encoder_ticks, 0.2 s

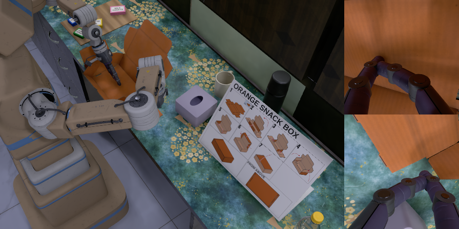R joints 107 41 -105 100 -70 8 87, 446 -256 856, 13 17 -98, 44 87 21, 0, tips 0 25 137, 0 33 157. L joints 92 17 -97 100 -58 -4 81, 394 20 814, 9 -41 -91, 4 91 -41, 0, tips 0 -25 137, 0 -32 157. Torso joints 411. Base. Camera -32 -1018 2006, 35 49 -80, 81 -58 0
3267,2513,852,3181,1247,2140,3038,0,0,25,137,0,33,157,3098,2242,943,3188,1388,1999,2965,0,0,-25,137,0,-32,157,411,0,0,2048

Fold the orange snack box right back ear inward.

3237,2441,840,3045,1267,2146,2995,0,0,31,132,0,18,155,3096,2221,931,3171,1375,1994,2970,0,0,-32,131,0,1,151,411,0,0,2048
